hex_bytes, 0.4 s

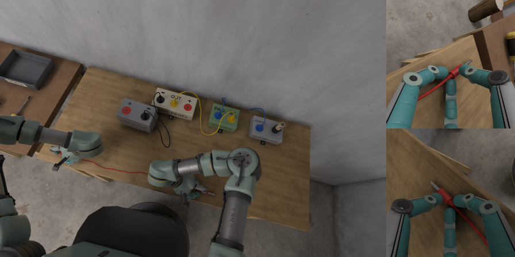R 127 881 85, 66 73 -16, -71 68 17, 18, tips 0 -23 146, 13 6 146, -13 6 146. L -439 881 225, -69 73 3, -73 -69 4, 18, tips 0 23 147, 13 -6 146, -13 -6 146. Base. Camera 898, 11 92 38, 99 -11 0

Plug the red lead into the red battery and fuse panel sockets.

800800800800800800CD180080080081183980F7EC8398107FE7F7800800800800F108008008006EE8A574D8FC89874B800800800
